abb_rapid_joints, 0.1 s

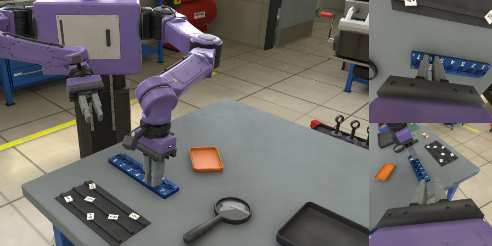R joints 101 24 71 131 -3 94 76, 451 40 104, 82 30 -49, 34 -94 0, 22. L joints 85 28 93 59 -61 -103 -166, 647 196 28, 4 -4 -100, -76 -64 0, 13. Torso joints 712. Camera 1406 180 564, -89 10 -45, 10 99 3
T_ROB_R: MoveAbsJ [100.6,23.5,70.9,131.4,-3.0,94.0,75.7], vmax, fine, tool0;
T_ROB_R: g_MoveTo 21.6;
T_ROB_L: MoveAbsJ [85.4,27.6,92.8,59.4,-60.7,-103.4,-165.9], vmax, fine, tool0;
T_ROB_L: g_MoveTo 13.4;
Set_torso [711.9];

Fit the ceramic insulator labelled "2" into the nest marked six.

T_ROB_L: MoveAbsJ [85.1,27.5,92.6,59.2,-61.0,-102.8,-166.2], vmax, fine, tool0;
T_ROB_L: g_MoveTo 10.6;
